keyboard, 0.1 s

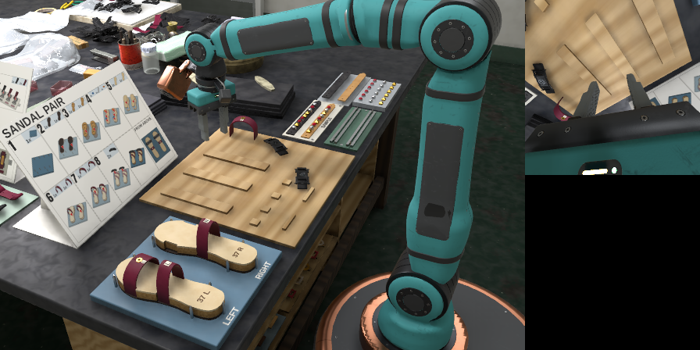R -127 665 1197, 1 100 0, -76 0 -64, 46. Camera 805, -1 55 83, 100 1 0

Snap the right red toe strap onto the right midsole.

> d7 f2 w24 q4
